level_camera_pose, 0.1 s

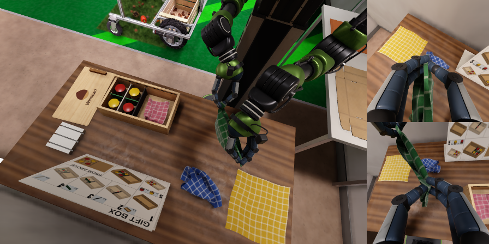R 173 507 309, -12 68 -72, -98 5 21, 0, tips 0 -5 146, 12 5 147, -12 6 148. L 207 496 109, 9 77 -63, -99 0 -14, 0, tips 0 3 146, 12 -5 147, -12 -6 147. Base. Camera 813, 6 91 41, 100 -7 0
R543627327488568428402505521000t500500500i500500500m500500500 L552624277509577437401500486000t500500500i500500500m500500500 B500500500

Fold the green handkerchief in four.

R544630327487568428402504521000t500522488i500483492m500481490 L551620280508573432401500488000t500480489i500516492m500517492
